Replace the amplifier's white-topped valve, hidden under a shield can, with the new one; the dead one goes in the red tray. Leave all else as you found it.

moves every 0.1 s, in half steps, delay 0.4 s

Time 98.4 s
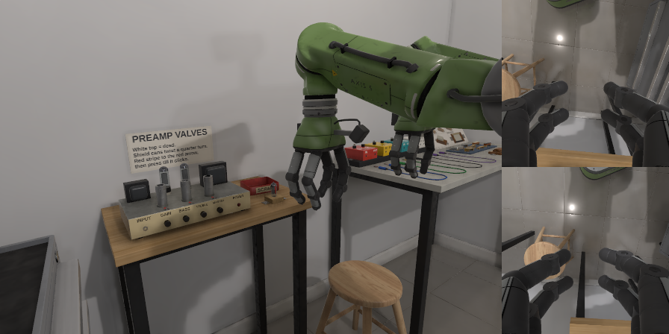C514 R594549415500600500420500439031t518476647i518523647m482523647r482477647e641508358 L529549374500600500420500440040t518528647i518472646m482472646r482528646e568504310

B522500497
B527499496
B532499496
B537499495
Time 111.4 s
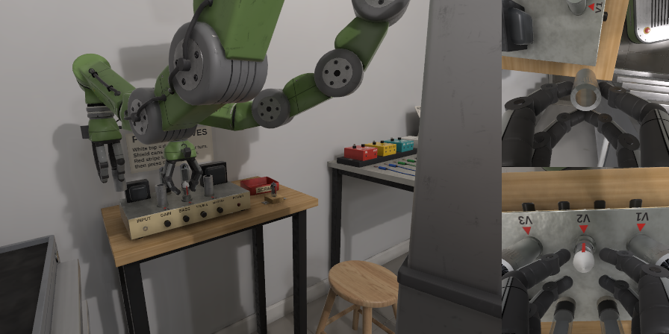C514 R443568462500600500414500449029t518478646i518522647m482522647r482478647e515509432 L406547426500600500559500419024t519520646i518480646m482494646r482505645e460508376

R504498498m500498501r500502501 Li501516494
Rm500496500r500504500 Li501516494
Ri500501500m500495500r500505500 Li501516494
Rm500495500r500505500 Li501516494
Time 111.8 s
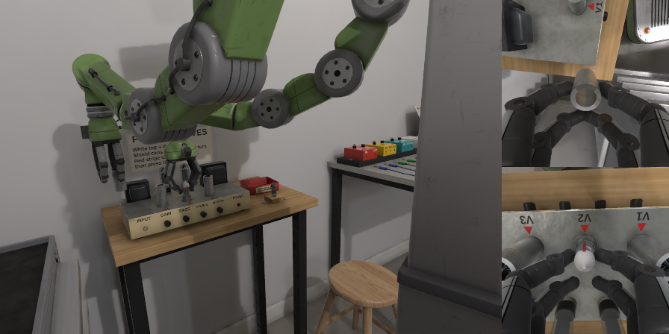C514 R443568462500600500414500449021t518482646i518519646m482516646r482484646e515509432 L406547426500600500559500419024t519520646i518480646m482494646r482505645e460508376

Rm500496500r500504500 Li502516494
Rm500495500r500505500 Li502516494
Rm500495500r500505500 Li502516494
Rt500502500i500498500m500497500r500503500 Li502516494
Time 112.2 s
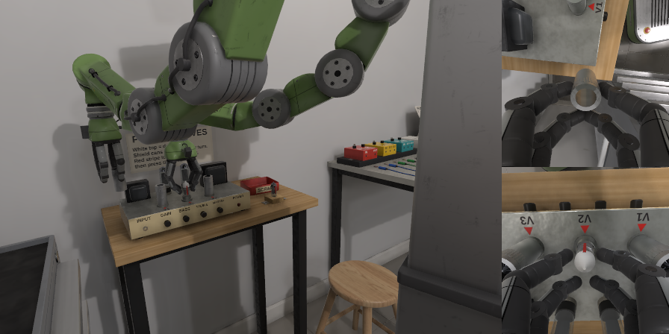C514 R443568462500600500414500448026t518479647i518521647m482511647r482489647e515509432 L406547426500600500559500419024t519520646i518480646m482494646r482505645e460508376

Rt500513496i500482494m500485492r500515492 Li502516494
Rt500503500i500498500m500497500r500503500 Li502516494
Rt500501500m500498500r500502500 Li502516494
Rt500509497i500487495m500486493r500514493 Li502516494
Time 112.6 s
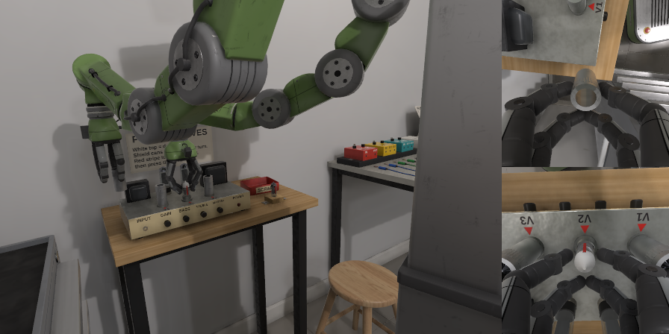C514 R443568462500600500414500448025t518479647i518521647m482507647r482493647e515509432 L406547426500600500559500419024t519520646i518480646m482494646r482505645e460508376

Rt500520491i500472486m500472482r500528482 Li502516494
Rt500526487i500464479m500464474r500536474 Li502516494
Li502516494
Rt500525487i500465480 Li502516494
Rm500465475r500535475 Li502516494
Rt500519491i500472486m500472482r500529482 Li502516494
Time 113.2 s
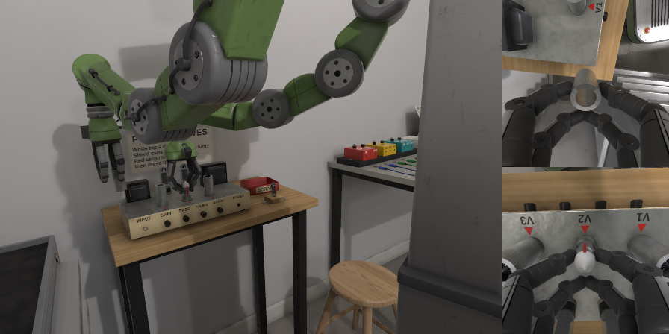C514 R443568462500600500414500448015t518485646i518516646m482505646r482495646e515509432 L406547426500600500559500419024t519520646i518480646m482494646r482505645e460508376

Rt500512494i500481492m500480489r500520489 Li502516494
R503494499t500510496i500484494m500483491r500517491 Li502516494
R503490499 Li502516494
R503484499t500513495i500481493m500480490r500520490 Lt499489496i502516494
R503478499t500516493i500477490m500477487r500523487 L504496498i502516494
R503470499t500518492i500474487m500473484r500527484 Li502516494
R503468499t500520490i500470484m500470481r500530481 Li502516494
R502472501t500521489i500469482m500467478r500533478 Li502516494
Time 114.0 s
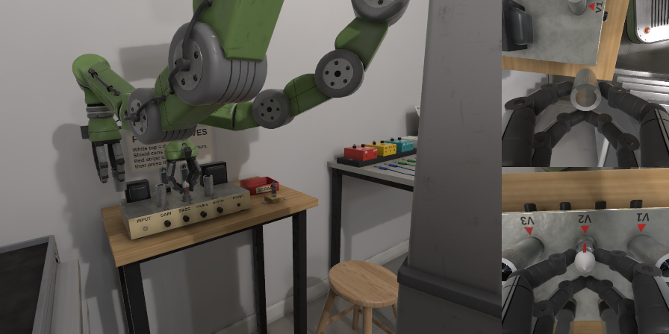C514 R443567462500600500414500448016t519484646i518516646m482505646r482495646e515509432 L406548426500600500559500419024t519520646i518480646m482494646r482505645e460508376

R501476503t500522488i500467480m500465475r500535475 Li502516494
R499480504 Li502516495
Rt499519490i500470481m500464475r500536475 Li502516495
Rt499514492i500475484 Li502516494
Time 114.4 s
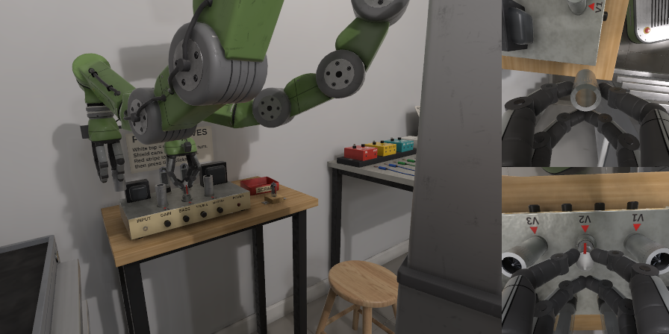C514 R444564462500600500414500448009t519488645i518513646m482505646r482495646e515509432 L406547426500600500559500419024t518520646i518480646m482494646r482505645e460508376

Rt499510495i500481489m500469481r500531481 Li502516494
R503502502t499493505i500508504m500499501r500501501e497492505 Li502516494
R503490502t499495505e498486503 Li502516494e499498502
R505474503t499497504 Li501516494
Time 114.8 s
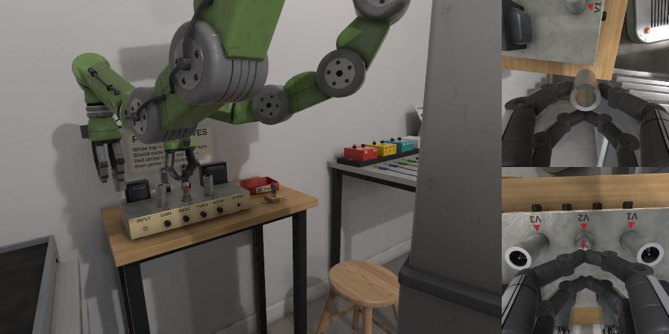C514 R443560462500600500414500449000t519495642i518505642m482505646r482495646e514507432 L406547426500600500559500419024t518520646i518480646m482494646r482505645e460508376

R512452508t500502501 Li501516494
R523438516t500505500 Li501516494
R536446532t500504498i500495498m500492496r500508496 Li501516494
R531472526t500510495i500483493m500481490r500519490
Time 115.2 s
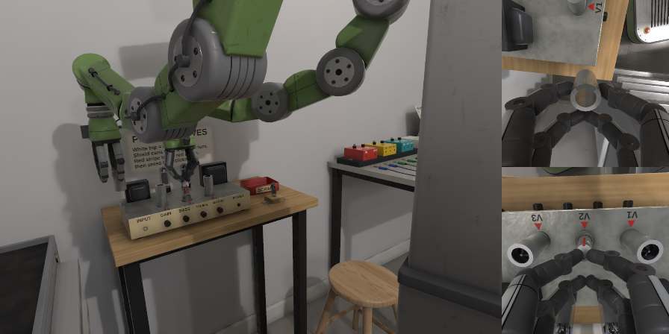C514 R443559462500600500414500449005t518490646i518511646m482507648r482493648e514505432 L406547426501600500559500419024t518520646i518480646m482494646r482505645e460507376

Rt500514492i500476489m500474485r500526485
Rt500511495i500483493m500478488r500522488
Rt500505497i500492496m500485492r500515492
Rt500502498i500496498m500489494r500511494
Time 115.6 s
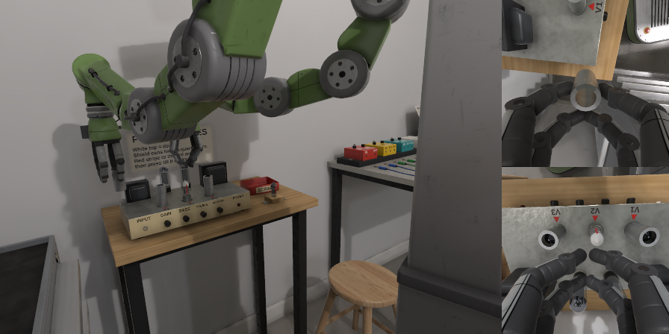C514 R448548467499600500414500449000t518496645i518509645m482506647r482494647e517502434 L406547426500600500559500419024t518520646i518480646m482494646r482505645e460508376

R501500496t500494500i500503500m500500497r500500497
R500500493t500484501i500514501m500514499r500486499
R497504493t500480501i500518502m500521500r500479500
R496506492t500485501m500518501r500482501
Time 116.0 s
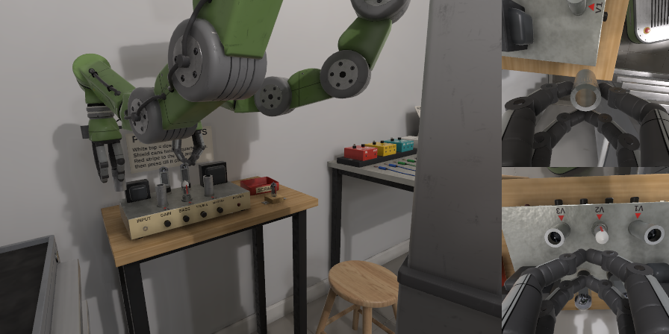C514 R448548468500600500414500449000t518495645i518507645m482505647r482495647e517502434 L406547426500600500559500419024t518520646i518480646m482494646r482505645e460507376

R492506490
R492506490
R492506490m500501500r500499500
R495506489t500501500
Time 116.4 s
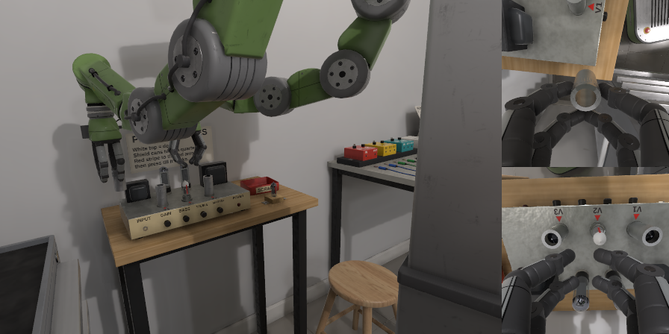C514 R447549467500600500414500449030t518476646i518522646m482522646r482478646e516502434 L406547426500600500559500419024t518520646i518480646m482494646r482505645e460508376

R495506489m500499500r500501500
R494508491i500499500
R494512491
R497520493
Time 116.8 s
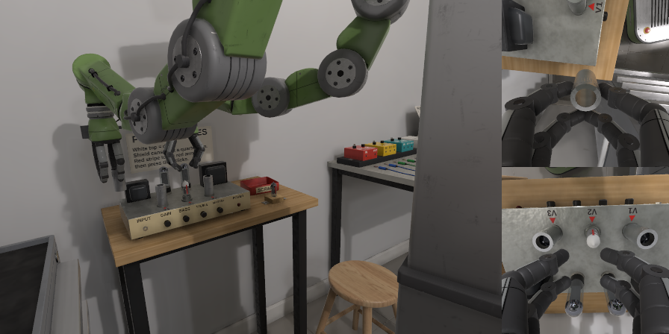C514 R445551465500600500414500448035t518474646i518525646m482526646r482474646e515503433 L406547426500600500559500419024t518520646i518480646m482494646r482505645e460508376

R499530497
R501542498
R503548499
R504546498
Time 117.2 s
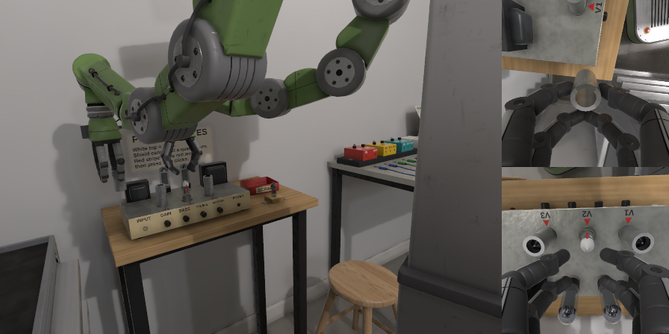C514 R444553463500600500414500448033t518475646i518524646m482525646r482475646e514503433 L406547426500600500559500419024t518520646i518480646m482494646r482505645e460508376

R504534498
R503520499
R503508499
R503502499
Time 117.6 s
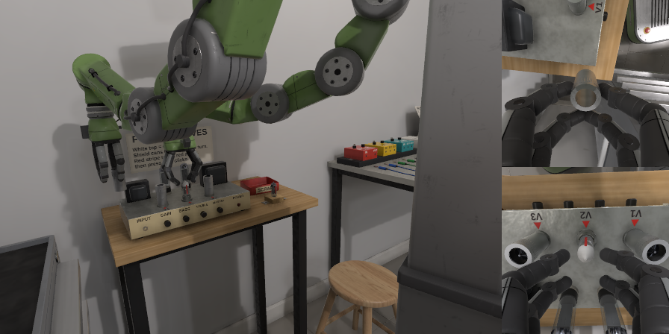C514 R443564463500600500414500448033t518475646i518524646m482525646r482475646e514507432 L406547426500600500559500419024t518520646i518480646m482494646r482505645e460508376

hold
hold
Rt500504500i500496500m500496500r500504500
hold
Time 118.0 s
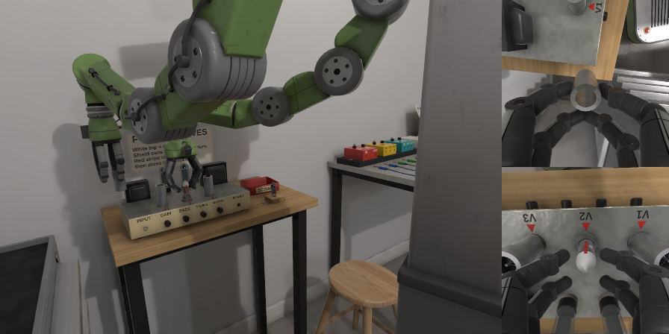C514 R443567463500600500414500449033t518475646i518524646m482525646r482475646e515508432 L406547426500600500559500419024t518520646i518480646m482494646r482505645e460508376

R501498498t500504500i500495500m500496500r500505500
Rt500504500i500495500m500496500r500505500
Rt500504500i500496500m500496500r500504500
Rt500504500i500495500m500496500r500505500 Lt501489496i499516494
Rt500504500i500495500m500496500r500505500 Li499516494
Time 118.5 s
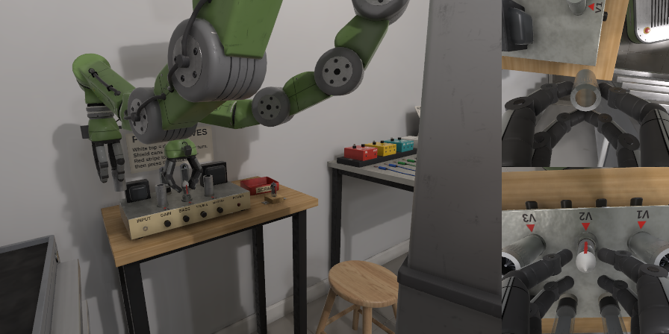C514 R443567463500600500414500448026t518479646i518521646m482522646r482478646e515508432 L406547426500600500559500419024t518520646i518480646m482494646r482505645e460508376

Rt500499500i500501500m500496500 Li499516494
Rm500496500r500505500 Li499516494
Ri500501499m500496500r500505500 Li499516494
Rm500496500r500505500 Li499516494
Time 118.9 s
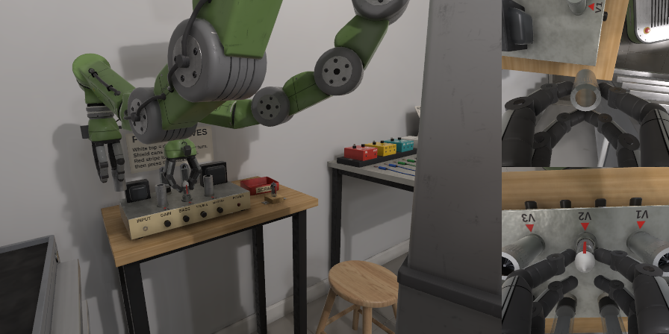C514 R443567463500600500414500448018t518483647i518517647m482517646r482484646e514508432 L406547426500600500559500419024t518520646i518480646m482494646r482505645e460508376

Rm500495500r500505500 Li499516494
Rm500495500r500505500 Li499516494
Rm500495500r500505500 Li499516494
Rm500495500 Li499516494
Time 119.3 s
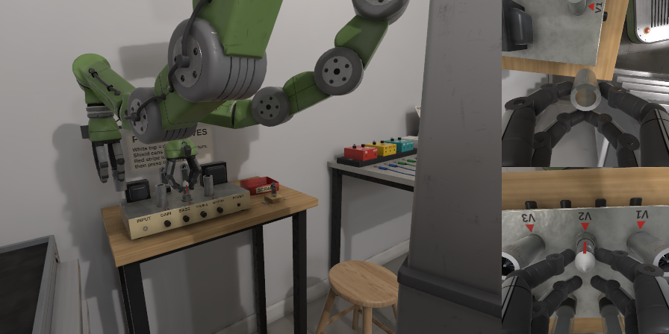C514 R443567463500600500414500448021t518482646i518518646m482512646r482490647e514508432 L406547426500600500559500419024t519520646i518480646m482494646r482505645e460508376

Rt500502500i500498500m500497499r500503499 Li499516494
Rt500509497i500488496m500488494r500512494 Li499516494
Rt500503500i500497500m500497499r500502499 Li499516494
Rt500502499i500497499m500495498r500505498
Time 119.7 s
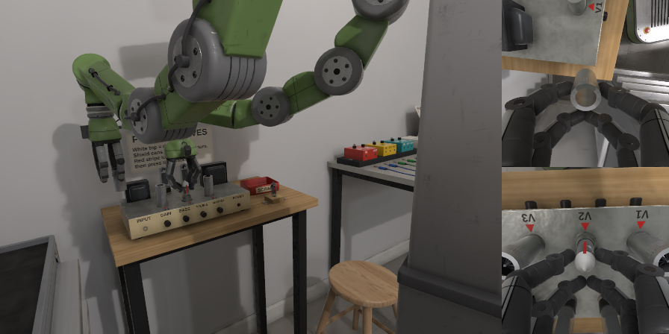C514 R443567463500600500414500448021t518482646i518518646m482508647r482494647e515508432 L406547426500600500559500419024t519520646i518480646m482494646r482505645e460508376

Rt500508497i500488495m500486494r500514493
Rt500515493i500478490m500477487r500523487
Rt500516493i500476489m500476486r500525486
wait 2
Rt500517493i500476489m500474485r500526485
R503496499t500518492i500474488m500473484r500528483
R504496498i500473487m500472483
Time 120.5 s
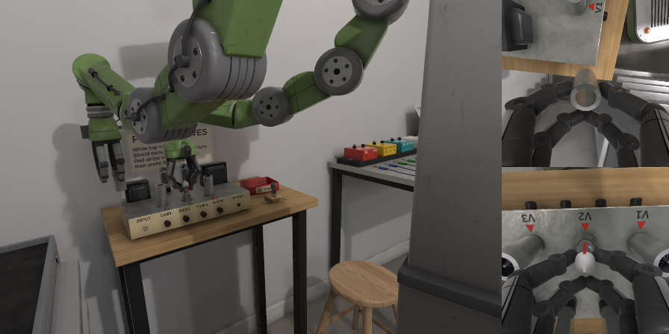C514 R443567463500600500414500448015t518485646i518516646m482506646r482496646e515508432 L406547426500600500559500419024t519520646i518480646m482494646r482505645e460508376

R505494496
R505488496
R504484498
R501476498
R501468498
R507476497
R506484499
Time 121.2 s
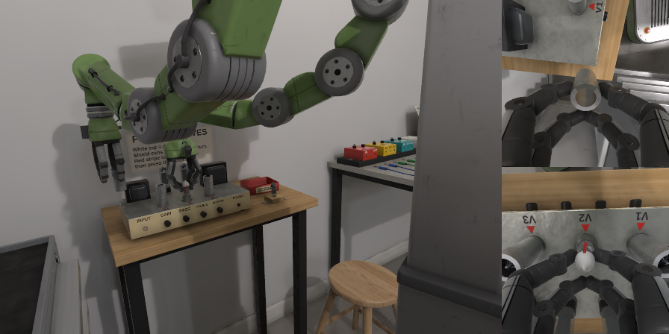C514 R443566462500600500414500448015t518485646i518516646m482506646r482496646e515508432 L406547426500600500559500419024t519520646i518480646m482494646r482505645e460508376

hold
hold
hold
hold
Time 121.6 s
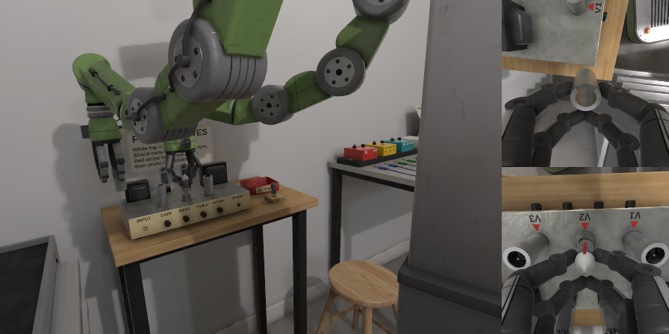C514 R443561462500600501414500449015t518485646i518515646m482506646r482496646e515507432 L406547426500600500559500419024t519520646i518480646m482494646r482505645e460508376

R504482498t500517492i500476488m500474485r500526484
R506464499t500514494i500479491m500478488r500523487
R510444507t500512495i500482492m500480490r500520489
R517436517t500511496i500484493m500482491r500518491
